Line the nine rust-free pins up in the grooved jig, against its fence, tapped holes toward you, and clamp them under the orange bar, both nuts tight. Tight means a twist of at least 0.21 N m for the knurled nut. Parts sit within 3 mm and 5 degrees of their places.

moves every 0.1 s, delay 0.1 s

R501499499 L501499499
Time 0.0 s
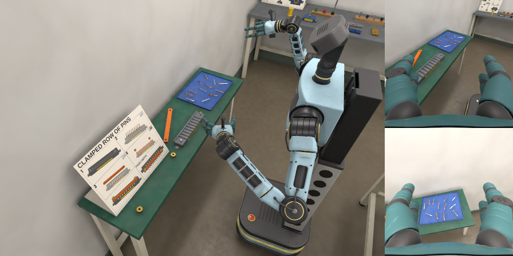C546 R585675607422538550558513580112t519434631i519566631m481566631r481434631e662722575 L531712465496533594600498505112t519566631i519434631m481434631r481566631e587719365

L500497500501499500500
L498494500504498499500
L494487499509495498500
L488479498515492496500
L480470494521487493500
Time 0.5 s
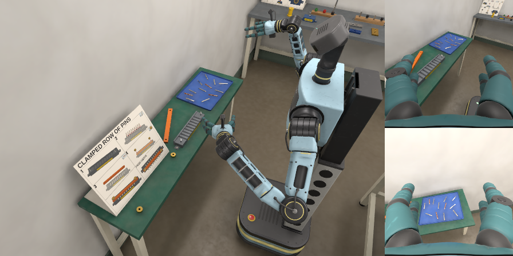C546 R585674607422538550558514580112t519434631i519566631m481566631r481434631e662722575 L530710465494528596600496508112t519566631i519434631m481434631r481566631e589721366

L472462489527482491500
L465459481531478489500
L461459472533476488500
L458464464533474486500
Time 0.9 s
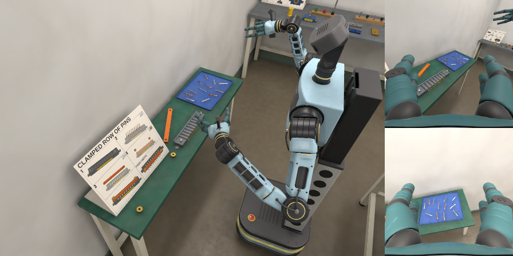C546 R585674607422538550558514580112t519434631i519566631m481566631r481434631e662722575 L522700463480506598597484521112t519566631i519434631m481434631r481566631e592726370

L456469456532473486500
L456477450531472485500
L457484444529472485500
L459492440527472484500
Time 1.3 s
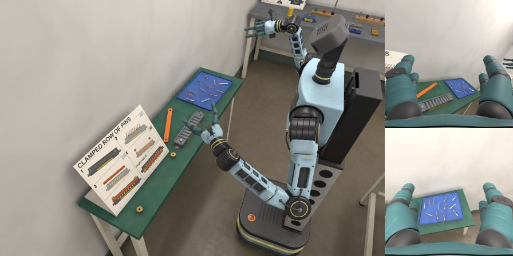C546 R585674607422538550558514580112t519434631i519566631m481566631r481434631e662722575 L507689451453480586584460537112t519566631i519434631m481434631r481566631e597732377

L462499436526471483500e516492489
L465506432525471482500e516474468
L470512429523471482500e512441440
L475518429522472482500e507422432
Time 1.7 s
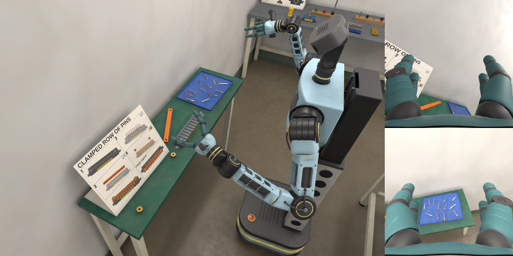C546 R585675607422538550558514580112t519434631i519566631m481566631r481434631e662722575 L493687431426471560561434544112t519566631i519434631m481434631r481566631e602731375

L480524431521472482500e503423442
L484531432520472481500e502439461
L488537432519472480500e505462479
L494542433518473478500e510482492
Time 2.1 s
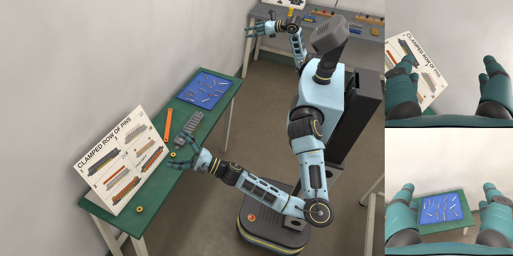C546 R585674607422538550558513580112t519434631i519566631m481566631r481434631e662722575 L485694408407478530533415540112t519566631i519434631m481434631r481566631e604710357

R501500500 L500546434517473477500e514496499
L507549436517474476500e517504504
L513552439516475476500e518510507
L520554442516476476500e519512510
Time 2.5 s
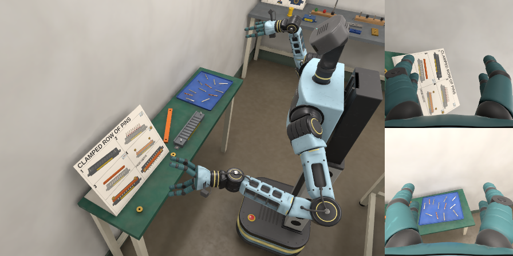C546 R585674607422538550558514580112t519434631i519566631m481566631r481434631e662722575 L483707387400498500502404527112t519566631i519434631m481434631r481566631e608706356

L525555446515476475500e519514511
L531556450515477474500e519514513
L537556455515477473500e517514513
L543556459515478473500e517515515
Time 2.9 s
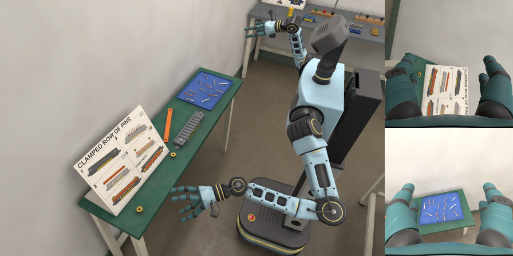C546 R585674607422538550558513580112t519434631i519566631m481566631r481434631e662722575 L490725369406525477472404508112t519566631i519434631m481434631r481566631e615711359

L547555464515479472500e516512513
L552553469515479472500e515505509
L557551473516480472500e514508512
L558546479515481472500e514507511
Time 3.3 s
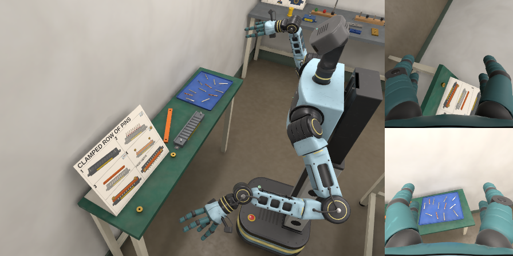C546 R585674607422538550558514580112t519434631i519566631m481566631r481434631e662722575 L506745355428558462444419481112t519566631i519434631m481434631r481566631e622715364

L556540484514483474500
L548531490511487478500
L537522494508491484500
L524513497505494489500
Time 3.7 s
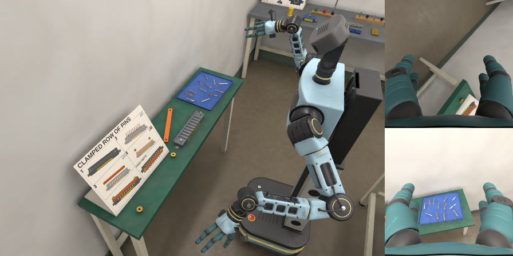C546 R585674607422538550558513580112t519434631i519566631m481566631r481434631e662722575 L523757349453579462431439460112t519566631i519434631m481434631r481566631e626715366

L513507498
hold
hold
hold
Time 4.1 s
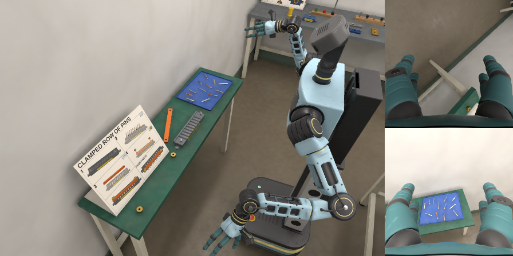C546 R585674607422538550558513580112t519434631i519566631m481566631r481434631e662722575 L527760349460583462429446456112t519566631i519434631m481434631r481566631e626715366

hold
R500500500
R496499498499498502500
R490499495498496504500
R482498491497493506500e498502499
R474498486495490509500e498502499
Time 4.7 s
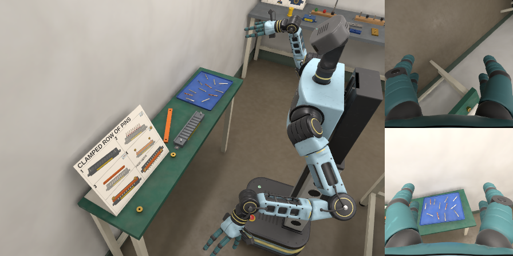C546 R583674606420537548556516581112t519434631i519566631m481566631r481434631e661722575 L528760349460584462428446456112t519566631i519434631m481434631r481566631e626715366

R467496481493487513500e498503498
R461495474490484517500e496505496
R456493468486481520500e495507495
R453491463482479523500e494508494
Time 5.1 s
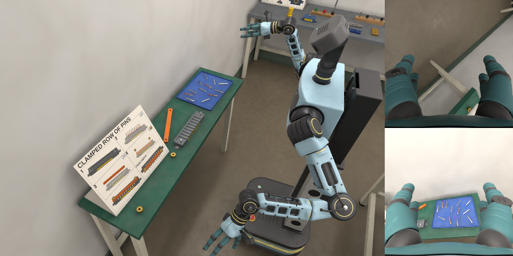C546 R572673600410528534541529586112t519434631i519566631m481566631r481434631e660723575 L528760349460584462428446456112t519566631i519434631m481434631r481566631e626715366

R453488458478477526500e493509493
R454485456473476529500e492510492
R458482455467476532500e492511491
R462480458460476533500e492511491
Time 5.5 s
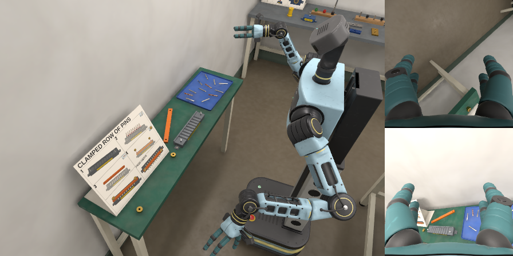C546 R556669587400506507509556582112t519434631i519566631m481566631r481434631e658725573 L528760349460584462428446456112t519566631i519434631m481434631r481566631e626715366

R468480465454478534500e491511490
R473482475448480534500e491511489
R477489488442483533500e490512488
R481498500437486531500e489511488
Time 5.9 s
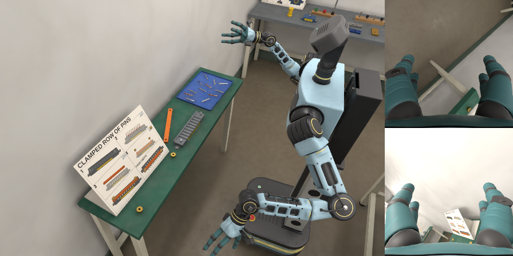C546 R546662576404473490472581551112t519434631i519566631m481566631r481434631e656728571 L528760349460584462428446456112t519566631i519434631m481434631r481566631e626715366

R485504508432487529500e487510490
R490501510426485530500e482506496
R495491506419479530500e473499505
R498484498413472530500e465490514
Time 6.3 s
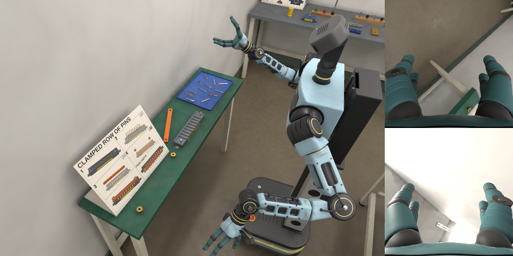C546 R541660577421440507439578484112t519434631i519566631m481566631r481434631e652731568 L527760349460584462428446456112t519566631i519434631m481434631r481566631e626715366

R495488489409466525500e459480522
R484509479408465515500e456472525
R466540467412466500500e454468524
R448569454420468484500e452466520
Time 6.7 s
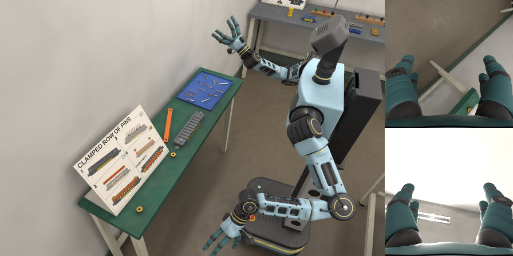C546 R538657575430446547448494415112t519434631i519566631m481566631r481434631e636724575 L527760348460584462428446456112t519566631i519434631m481434631r481566631e626715366

R437590443430471472500e449464515
R440599437440475464500e450462511
R453601436447482459500e452459509
R471598442454489456500e455455506
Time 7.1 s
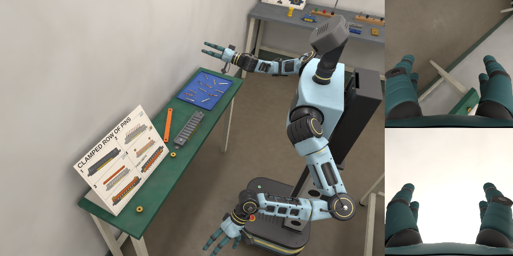C546 R521682560410496544465444425112t519434631i519566631m481566631r481434631e624716578 L527760348460584462428446456112t519566631i519434631m481434631r481566631e626715366

R490591452460497455500e459452504
R507581465467505455500e464451503
R520569479473512456500e469450502
R529556492478518457500e474452500
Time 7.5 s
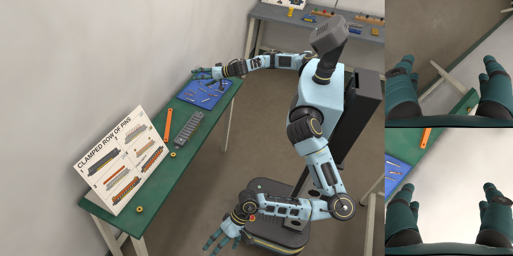C546 R514716542423558526437437455112t519434631i519566631m481566631r481434631e608699580 L527760348460584462428446456112t519566631i519434631m481434631r481566631e626715366

R535543502483522460500e479453499
R537531509487525464500e483455498
R537519514491526468500e486456497
R536510516493527472500e488458496
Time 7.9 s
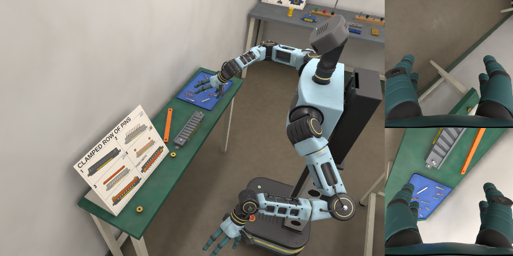C546 R524730541455586525411459480112t519434631i519566631m481566631r481434631e604688580 L527760348460584462428446456112t519566631i519434631m481434631r481566631e626715366

R533502517496526476500e491463496
R529497516497525480500e494468496 Le500498499
R525493514498522483500e496473496
R520492511499519487500e497477496
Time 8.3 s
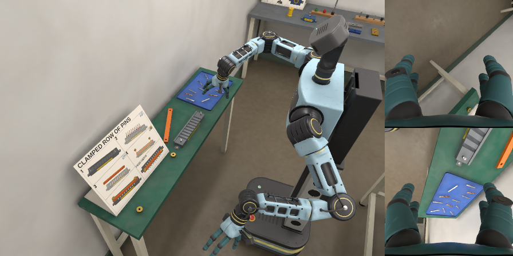C546 R535733546489595527401486509112t519434631i519566631m481566631r481434631e601676579 L527760348460584462428446456112t519566631i519434631m481434631r481566631e626715366

R515492508499515490500e497484496
R511493506499510493500e498488497
R507496504499506496500e500492499
R504498503500503498500
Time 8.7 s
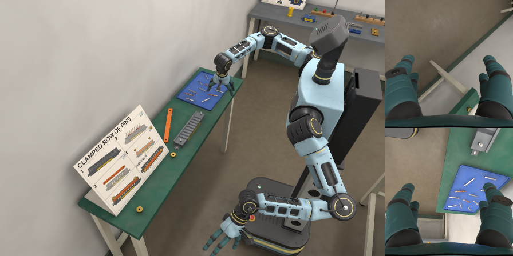C546 R542731549507596526404499528112t519434631i519566631m481566631r481434631e600669579 L527760348460584462428446456112t519566631i519434631m481434631r481566631e626714366

R502499501
hold
hold
hold
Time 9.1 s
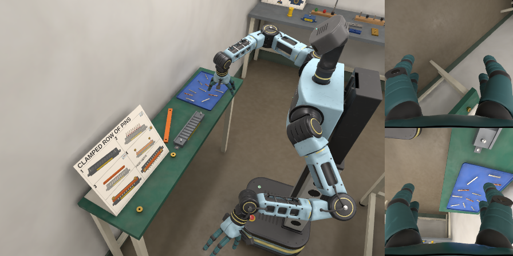C546 R542731550508596526405500530112t519434631i519566631m481566631r481434631e600669578 L527760348460584462428446456112t519566631i519434631m481434631r481566631e626714366

hold
R502499501
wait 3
B502501499
B509505495
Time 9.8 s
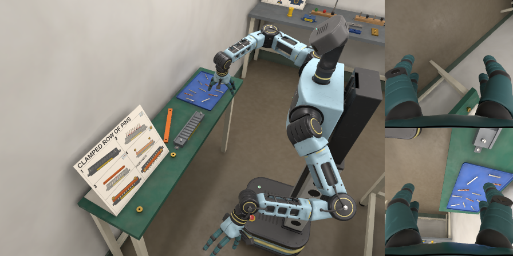C546 R542731550508596526404500530112t519434631i519566631m481566631r481434631e600669578 L527760348460584462428446456112t519566631i519434631m481434631r481566631e626714366

B521510489
B533516483
R496502500 B543521478
B550524474
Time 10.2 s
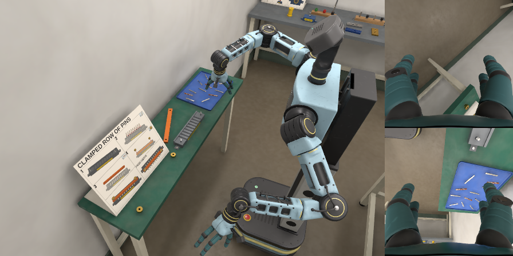C546 R535730552509596526406500533112t519434631i519566631m481566631r481434631e591669579 L512760352458583464427446458112t519566631i519434631m481434631r481566631e607714365

B555526472
B557526471
B555526471
B551524473
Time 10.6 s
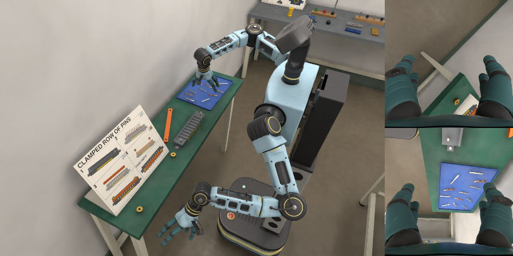C546 R518731559511596525408500540112t519434631i519566631m481566631r481434631e579669581 L481760360456584467424446464112t519566631i519434631m481434631r481566631e581714367

B543521477
B534516483
B522510489
B510505495
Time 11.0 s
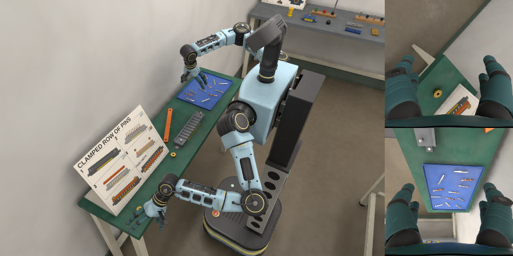C546 R503731566513596524411500546112t519434631i519566631m481566631r481434631e566669584 L452761371454584470421446469112t519566631i519434631m481434631r481566631e553714370

hold
hold
hold
hold
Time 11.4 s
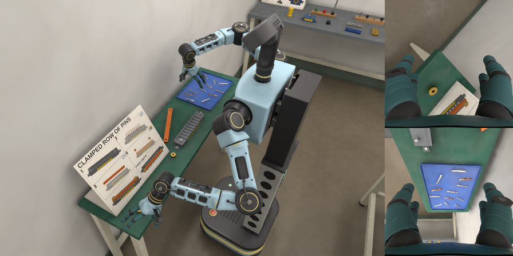C546 R503730567513596524412500547112t519434631i519566631m481566631r481434631e565669584 L450760372454584471421446470112t519566631i519434631m481434631r481566631e550714371

hold
hold
hold
hold
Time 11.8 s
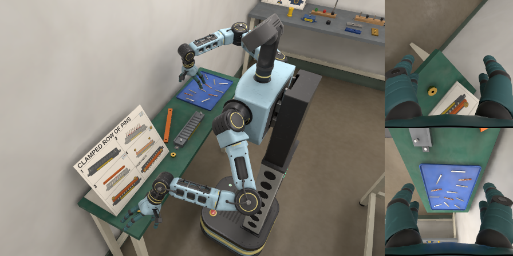C546 R502731567513596524412500547112t519434631i519566631m481566631r481434631e564669584 L449760372454584471421446470112t519566631i519434631m481434631r481566631e549714370

hold
hold
hold
hold
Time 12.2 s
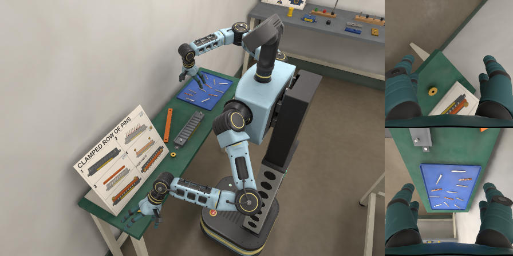C546 R502731567513596524412500547112t519434631i519566631m481566631r481434631e564669584 L449760372454584471421446470112t519566631i519434631m481434631r481566631e549714370

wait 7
R503501502500501500500t500504500i500495500m500495500r500505500
R506504504501503500500t500512500i500488500m500488500r500512500
R512512508502507499500t500512500i500488500m500488500
R517522512503510498500t500511500i500489500m500489500r500511500
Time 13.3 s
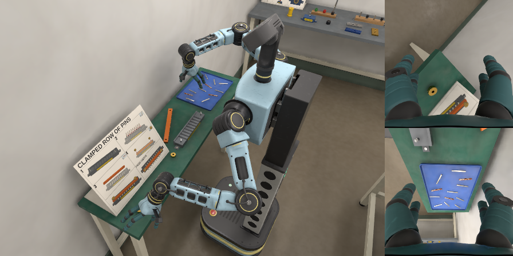C546 R503731567514596525413500549101t519442632i519559632m481559632r481441632e565669585 L449760372454584471421446470112t519566631i519434631m481434631r481566631e549714370

R524534516504514497500t500511500i500489500m500489500r500511500
R529544520505517497500t500511496i500489498m500489498r500511498
R532550523505520497500t500511491i500489493m500489493r500511493
R533553524505521496500t500515484i500488487m500488487r500512487
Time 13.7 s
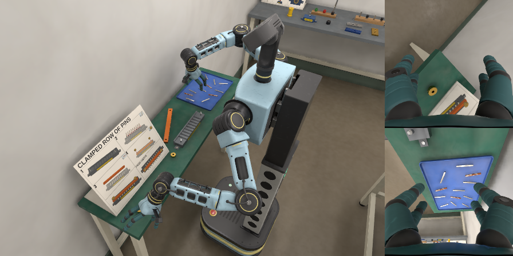C546 R509740572519595526419500559078t519454631i519548631m481548631r481452631e567673586 L449760372454584471421446470112t519566631i519434631m481434631r481566631e549714370

R534554524505521495500t500515484i500484483m500484483r500516483e509521504
R533554524505520495500t500512487i500486485m500486485r500514485e506521502
R531552522505518495500t500509492i500490489m500490489r500511489e503521500
R527546519504516495500t500508496i500492493m500492493r500509493
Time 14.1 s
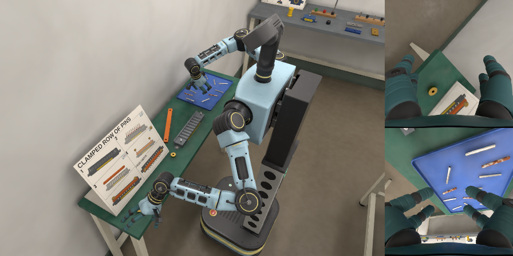C546 R520759580532592525437500578040t519473612i519529614m481529614r481471614e571682588 L449760372454584471421446470112t519566631i519434631m481434631r481566631e549715370

R520536514503512496500t500510498i500492496m500492496r500508496
R514526509502508498500t500512499i500490498m500490498r500509498
R508515505t500505500i500489499m500489499r500511499
Rt500505500i500495500m500495500r500505500
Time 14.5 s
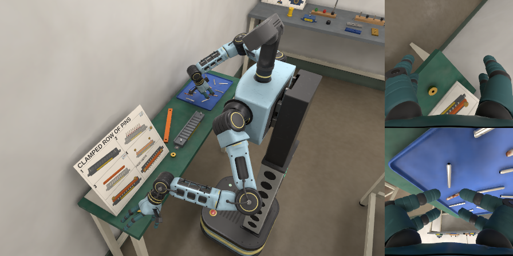C546 R527771584539589523448500585019t519485609i519520609m481520609r481480609e571686587 L449760372454584471421446470112t519566631i519434631m481434631r481566631e549714370

Ri500495500m500495500r500505500
Rt500502499i500498499m500498499r500501499
Rt500504497i500493496m500493496r500507496
Rt500502499i500498498m500498498r500503498
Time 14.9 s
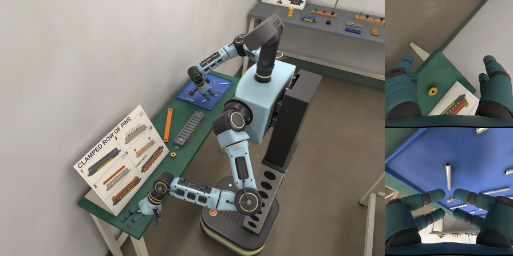C546 R527772585539589523449500586010t519488609i519514609m481514609r481486609e572687587 L449760372454584471421446470112t519566631i519434631m481434631r481566631e549714370

R502501500t500504498i500494497m500494497r500506497
R505511502t500498502i500501502m500501502r500499502
R508521505
R508524505500499500500
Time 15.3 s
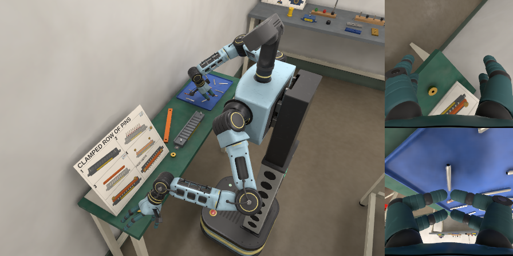C546 R528774585539589523449500586006t519489608i519511608m481511608r481489608e572688587 L449760372454584471421446470112t519566631i519434631m481434631r481566631e549714370

R506521504
hold
hold
hold
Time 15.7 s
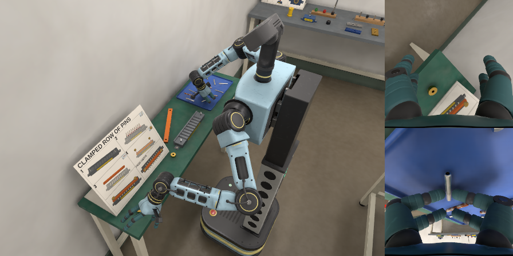C546 R529779586539589523448500585008t519488609i519512609m481512609r481488609e572690587 L449760372454584471421446470112t519566631i519434631m481434631r481566631e549714370

hold
hold
R501500500t500505500i500496500m500495500r500505500
R501499500
hold
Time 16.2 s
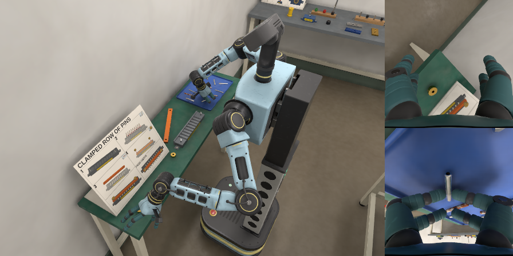C546 R529779586539589523448500585002t519491609i519510608m481509609r481491609e572690587 L449760372454584471421446470112t519566631i519434631m481434631r481566631e549714370

Rt500499500i500501500m500495500r500505500
Rt500501499i500498499m500499499r500502499
Rt500502498i500496497m500497497r500503497
Rt500503498
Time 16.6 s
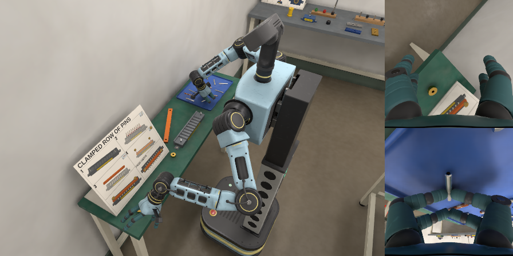C546 R529779586539589523448500585001t519492608i519509608m481507609r481494609e572690587 L449760372454584471421446470112t519566631i519434631m481434631r481566631e549714370

Rm500497498
Rt500502500
Ri500498499r500502499
R501499500
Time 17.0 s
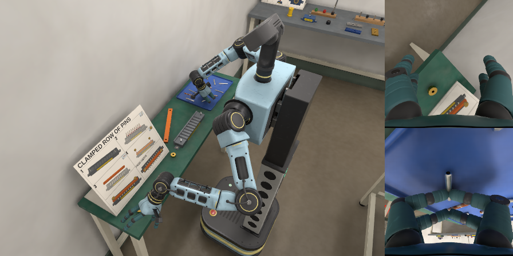C546 R529779586539589523448500585000t519493608i519508607m481506608r481494608e572690587 L449760372454584471421446470112t519566631i519434631m481434631r481566631e549714370

R501496500i500497499
R500492499500499500500t500502499
R498487494500495500500m500497498r500503498
R495484487500491500500t500503498i500496498m500496498r500504498
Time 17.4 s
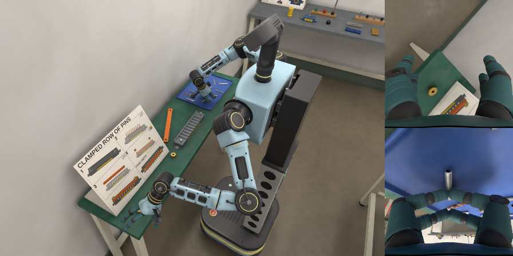C546 R529778586539589524447500585000t519493609i519508608m481506608r481494608e572690587 L449760372454584471421446470112t519566631i519434631m481434631r481566631e549714370

R491482479500485500500e491490498
R488481472500481500500e487489496
R486482469500478500500i500495497
R486484467500476500500
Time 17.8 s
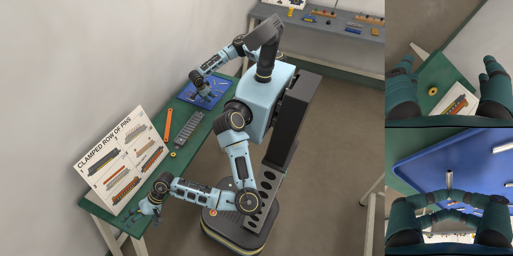C546 R526772580534589530434500576000t519493608i519508609m481506608r481494608e571687587 L449760372454584471421446470112t519566631i519434631m481434631r481566631e549714370

R486487466500475500500
R486488466500475500500
R485489467500476500500
R485490466500476500500
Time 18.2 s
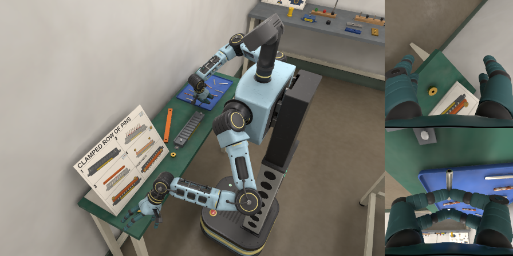C546 R521768569525589538417500555000t519493608i519508609m481506608r481494608e566685585 L449760372454584471421446470112t519566631i519434631m481434631r481566631e549714370

R485491466500476500500e479494487
R486491466500475500500
R486492467500475500500
R486493467500475500500
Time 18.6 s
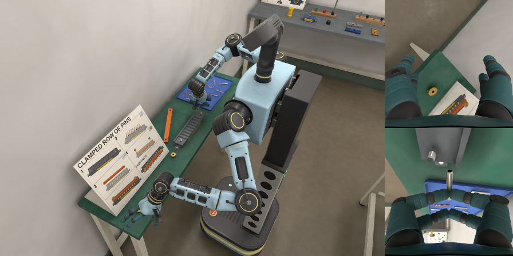C546 R515765559514589544405500531000t519493608i519508609m481506608r481494608e559683581 L449760372454584471421446470112t519566631i519434631m481434631r481566631e549715370

R486494467499475500500
R485494467499475500500
R485494467499475500500
R485495467500475500500i500494496m500496497r500505497
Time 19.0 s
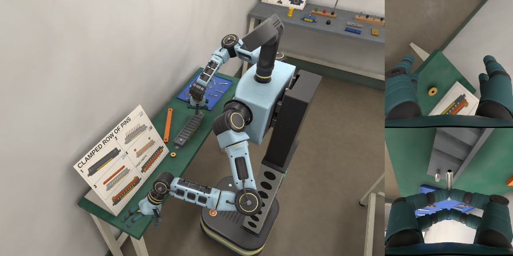C546 R510763548502589545400500504000t519493608i519508609m481506608r481494608e554682577 L449760372454584471421446470112t519566631i519434631m481434631r481566631e549715370

R486495466500475500500i500495496r500504497e483496483
R486496466500475500500e483495482
R486497467500475501500e485493484
R486498467499475501500r500504497
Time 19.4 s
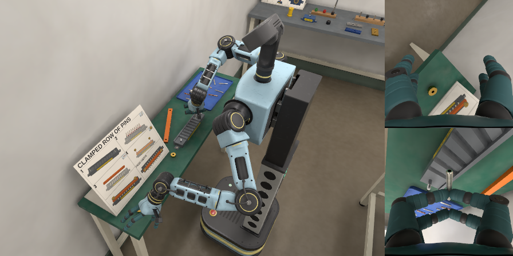C546 R504762536488589544404500474000t519493608i519508609m481506608r481494608e547680571 L449760372454584471421446470112t519566631i519434631m481434631r481566631e549714370

R486498468499475500500
R485498467500475500500
R485499467500476500500
R485500467500475501500
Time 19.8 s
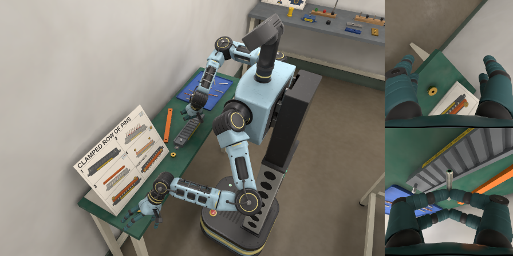C546 R498761526477589539414501449000t519493608i519508609m481506608r481494608e543680565 L449760372454584471421446470112t519566631i519434631m481434631r481566631e549714370

R486501467499475501500i500494496
R486502468499475500500t500504498i500493495m500495496r500505496
R485503468499475500500t500504497i500492494m500493495r500506495
R485505468500475500500t500505496i500491493r500507494
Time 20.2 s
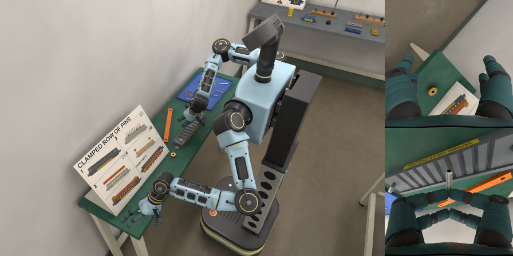C546 R493762517469589533429500430000t519493609i519508609m481506608r481494608e541680562 L449760372454584471421446470112t519566631i519434631m481434631r481566631e549714370

R486508470500477501500t500506496m500492494r500508494e491502483
R488510474499480501500t500507495i500490492m500491493r500509493e492503484
R492512481499485501500
R496512489499490500500i500489491
